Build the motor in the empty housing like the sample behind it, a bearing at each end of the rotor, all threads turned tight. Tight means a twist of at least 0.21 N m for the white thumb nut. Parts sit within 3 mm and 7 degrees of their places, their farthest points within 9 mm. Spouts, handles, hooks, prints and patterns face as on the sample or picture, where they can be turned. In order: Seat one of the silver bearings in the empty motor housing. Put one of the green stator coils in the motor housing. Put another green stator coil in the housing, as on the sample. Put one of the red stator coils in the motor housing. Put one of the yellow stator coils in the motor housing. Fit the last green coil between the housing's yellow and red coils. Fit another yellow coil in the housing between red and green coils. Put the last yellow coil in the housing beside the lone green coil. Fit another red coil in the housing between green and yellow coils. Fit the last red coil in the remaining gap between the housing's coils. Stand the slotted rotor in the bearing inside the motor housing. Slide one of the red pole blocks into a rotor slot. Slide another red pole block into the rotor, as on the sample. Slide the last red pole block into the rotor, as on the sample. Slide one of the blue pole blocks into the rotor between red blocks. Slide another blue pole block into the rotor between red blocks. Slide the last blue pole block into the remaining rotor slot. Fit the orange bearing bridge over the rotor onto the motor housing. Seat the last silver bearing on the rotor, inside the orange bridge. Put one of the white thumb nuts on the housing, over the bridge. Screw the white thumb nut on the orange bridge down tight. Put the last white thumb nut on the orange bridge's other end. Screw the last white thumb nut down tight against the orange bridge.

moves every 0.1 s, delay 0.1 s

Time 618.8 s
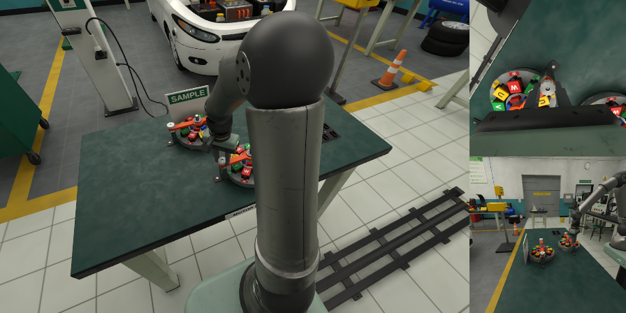C549 R489643368500600500410500543030e513525304

R500499500500554501500
R500499500500554500500
R500499500500554500500
R500499500500554500500
R500499500500549500500
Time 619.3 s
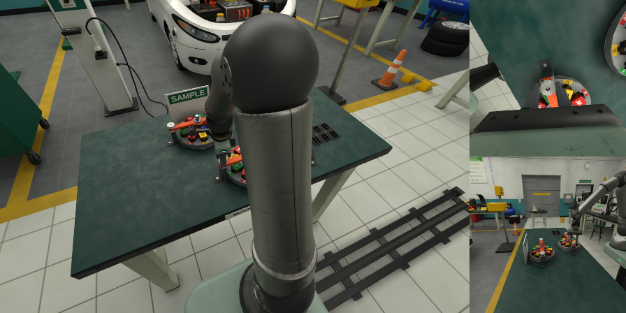C549 R489643368500600500492500600030e509525302

R500499500500543500500e498499498
R500499500500529500500
R500499500500515500511
R500499500500506500500
hold
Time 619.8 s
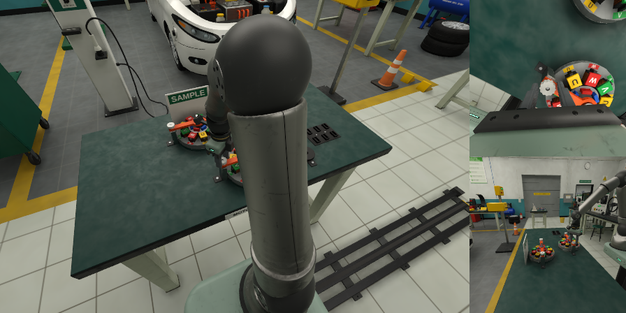C549 R489643368500600500547500588041e507526302

hold
R500500500500499500500
R500501500500493500500
R500501500500483500500
R500501500500468500500
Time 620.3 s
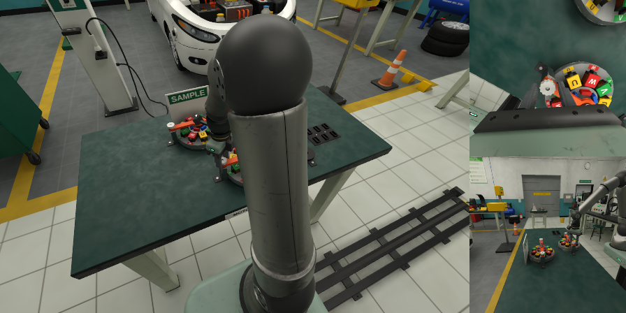C549 R489643368500600500540500592041e507526302

R500500500500455500500
R500500500500450500500
R500500500500449500500
R500500500500448500500
R500500499500448500500
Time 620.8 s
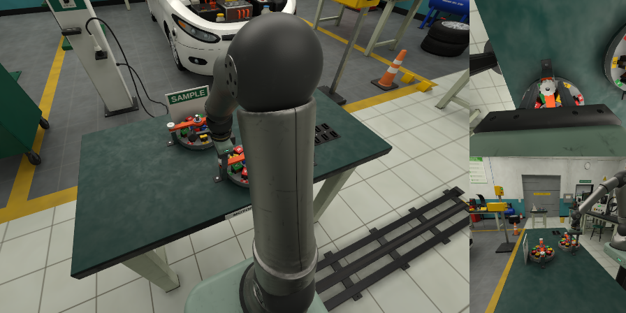C549 R489643368500600500455500590041e510525303

R500500499500448500500
R500500500500448500500
R500500501500449500500
R500500500500449500500
R500500500499448500500
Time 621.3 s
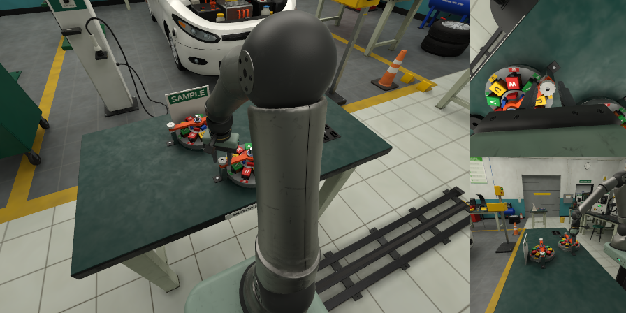C549 R489643368500600500401500512041e514525304

R500500500500448500500
R500500500500449500500
R501500499500449500500
R500500500500448500500
R500500500500448500500e511501505
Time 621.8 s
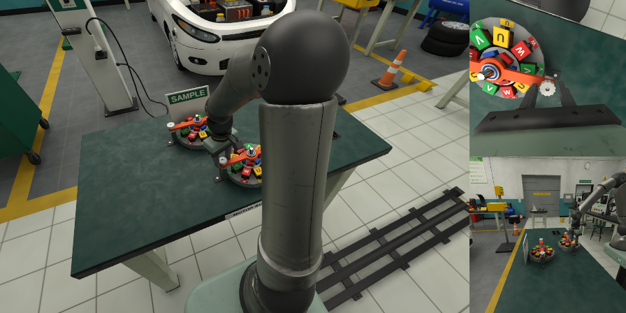C549 R489643368500600500435500424041e517526305

R500500500500449500500
R501500501500449500500
R500500500500448500500
R500500500500448500500
R500500500500448500500
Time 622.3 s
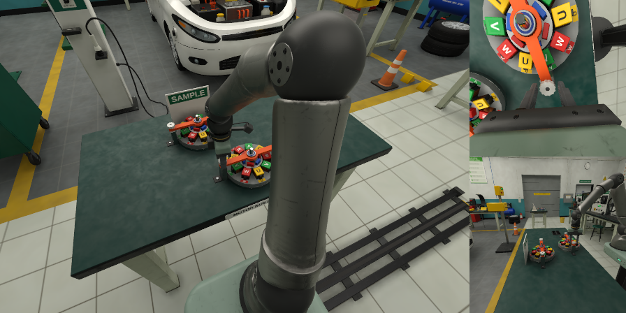C549 R489644368500600500529500404041e523526308

R500500500500449500500
R500500500500449500500
R500500500500449500500
R500500500500453500500
R500500500500459500500
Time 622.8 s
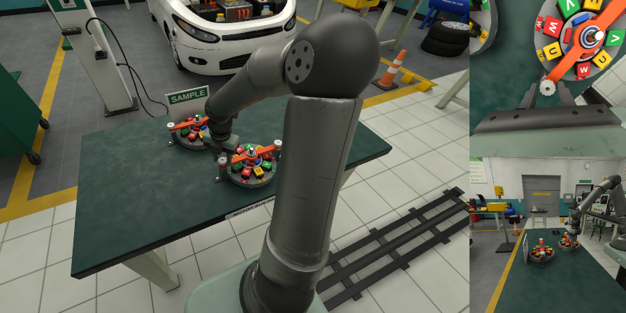C549 R489643368500600500595500470041e528527310

R500501500500473500500
R500500500500486501500
R500500500500494501500
R500500500
hold
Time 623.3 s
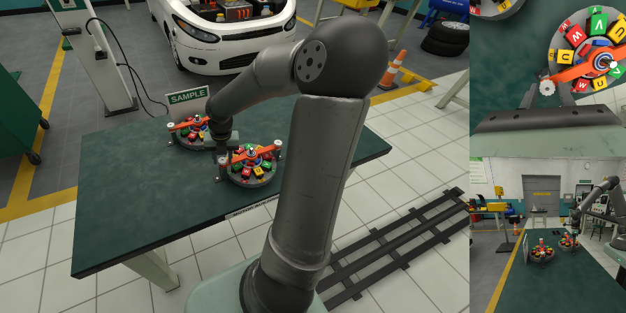C549 R489644368500600500600500506041e531528311

R500500500500501500460
R500500500
hold
hold
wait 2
R500500500500514500500
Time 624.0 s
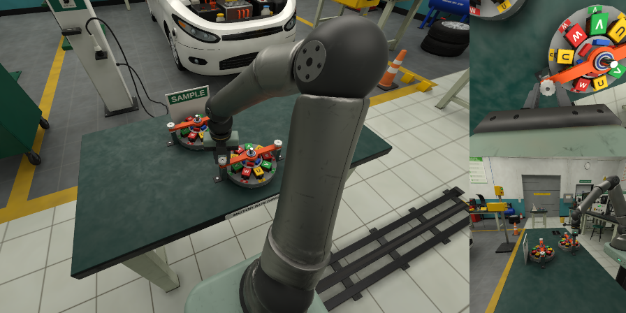C549 R489644368500600500600500505030e531528311

R500500500500530500500
R500500500500541500500
R500500500500547499500
R500500500500549500500
R500500500500550500500
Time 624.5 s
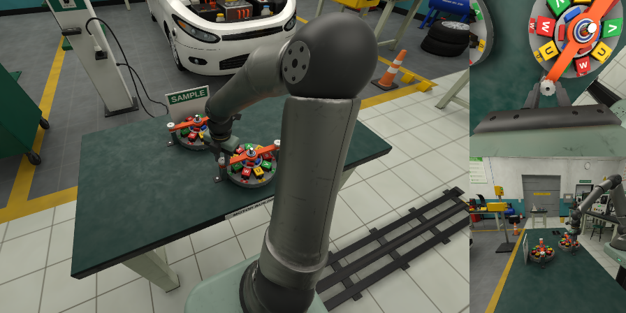C549 R489644368500600500581500442030e527527310

R500500500500550500500
R500500500500550500500
R500500500499551500500
R500500500499551500500
R500500500500550500500
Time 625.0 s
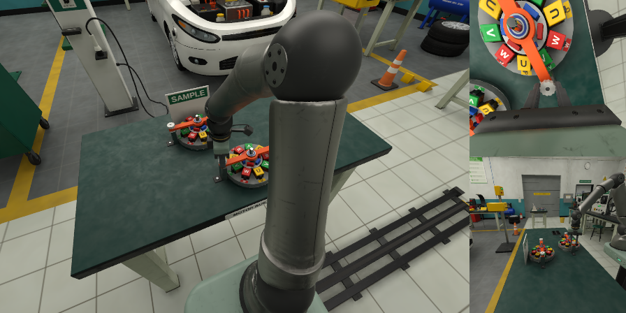C549 R489644368500600500499500400030e521526307

R500500500499550500500
R500499500499551500500
R500499500500551500500
R500499500500550500500
R500499500500550500500
